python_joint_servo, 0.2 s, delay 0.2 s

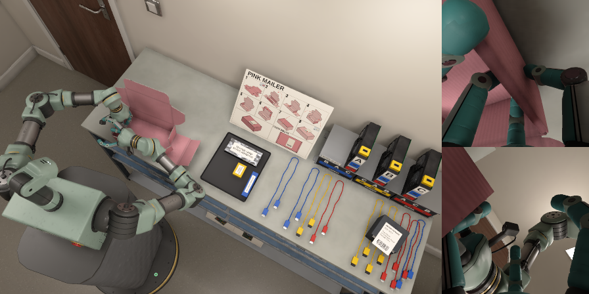R joints 39 28 -60 110 -97 31 96, 427 108 126, 12 99 -11, -55 16 82, 91, tips 0 -44 146, 51 29 147, -50 29 147. L joints 80 23 -92 88 -128 99 122, 524 81 33, 0 -4 -100, 6 100 -4, 4, tips 0 20 142, 5 1 145, -4 1 145. Torso joints 397. Base. Camera -84 -607 1492, 39 13 -91, 30 -95 0
right.servo_j([0.674, 0.483, -1.050, 1.923, -1.701, 0.545, 1.682])
right.gripper.move(0.091)
right.move_thumb(0.000, -0.044, 0.146)
right.move_index(0.051, 0.029, 0.147)
right.move_middle(-0.050, 0.029, 0.147)
left.servo_j([1.402, 0.402, -1.600, 1.541, -2.232, 1.720, 2.129])
left.gripper.move(0.004)
left.move_thumb(0.000, 0.020, 0.142)
left.move_index(0.005, 0.001, 0.145)
left.move_middle(-0.004, 0.001, 0.145)
torso.move(0.397)
base.move(0.000, 0.000, 0.000)

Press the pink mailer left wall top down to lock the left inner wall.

right.servo_j([0.692, 0.482, -1.051, 1.940, -1.724, 0.565, 1.770])
right.gripper.move(0.116)
right.move_thumb(0.000, -0.082, 0.142)
right.move_middle(-0.050, 0.030, 0.147)
left.servo_j([1.398, 0.400, -1.599, 1.535, -2.227, 1.717, 2.124])
left.gripper.move(0.026)
left.move_thumb(0.000, 0.002, 0.134)
left.move_index(-0.026, 0.015, 0.117)
left.move_middle(0.025, 0.015, 0.116)
